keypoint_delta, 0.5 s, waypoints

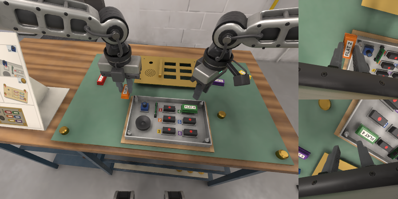R 174 363 301, 0 100 0, -77 0 -64, 37. L -80 359 314, 0 100 0, 99 0 -11, 21. Base. Head 0 53. Camera 449, 0 80 60, 100 0 0

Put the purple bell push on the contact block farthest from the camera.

R541501541513499452488499549 L577500457471500488528500511 B500500500 E502499
